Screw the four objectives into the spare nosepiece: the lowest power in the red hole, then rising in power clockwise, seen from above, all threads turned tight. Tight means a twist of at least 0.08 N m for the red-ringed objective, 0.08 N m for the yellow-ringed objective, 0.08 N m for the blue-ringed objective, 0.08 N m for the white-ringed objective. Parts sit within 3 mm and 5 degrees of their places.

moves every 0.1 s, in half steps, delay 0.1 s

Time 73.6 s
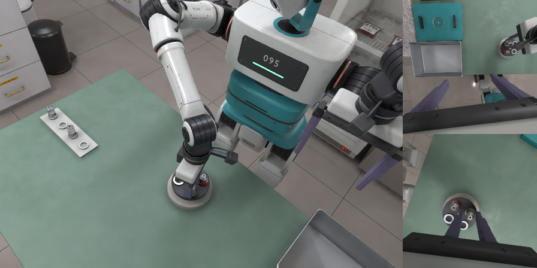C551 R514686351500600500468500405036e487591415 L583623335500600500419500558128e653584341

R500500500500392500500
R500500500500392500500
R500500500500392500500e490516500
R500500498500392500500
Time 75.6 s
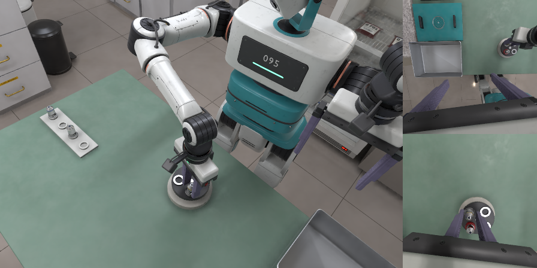C551 R514686351500600499434500575036e477609416 L583623335500600500419500558128e653584341

R500500500500418500500
R500500500500462500500
hold
hold
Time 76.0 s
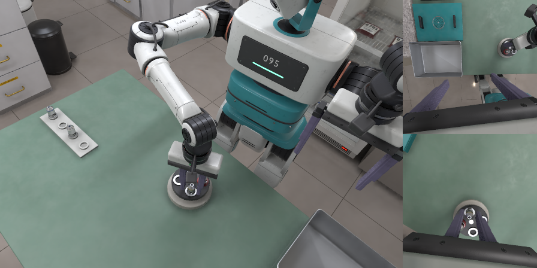C551 R514686351500600500404500527036e477611416 L583623335500600500419500558128e653584341

R500502500500500500464
hold
R500500500
hold
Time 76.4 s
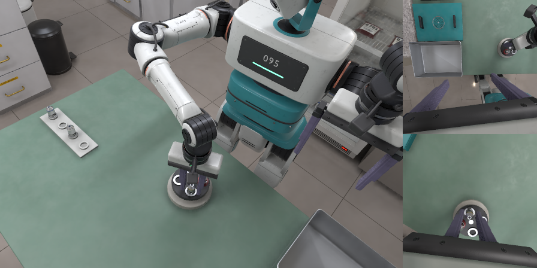C551 R514686351500600500403500526036e477611416 L583623335500600500419500558128e653584341

hold
hold
R498500500500508500500
R498500500500548500500e502490500
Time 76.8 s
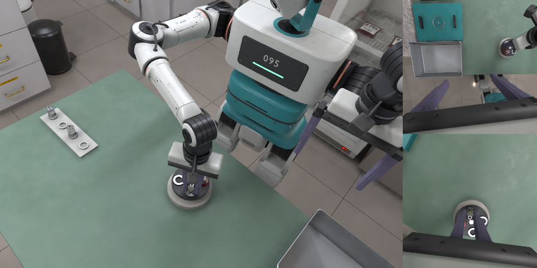C551 R514686351500600500404500527022e477611416 L583623335500600500419500558128e653584341

R498500500500588502500
R498500500500606502500
R498500500500608500500
R496500500500608500500
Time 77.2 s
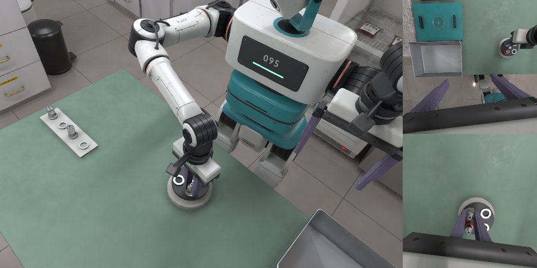C551 R515686351500600500449500586022e478609416 L583623335500600500419500558128e653584341

R496500502500610502500e504480502
R496500502500608500500
R496500502500608500500
R496500502500610502500
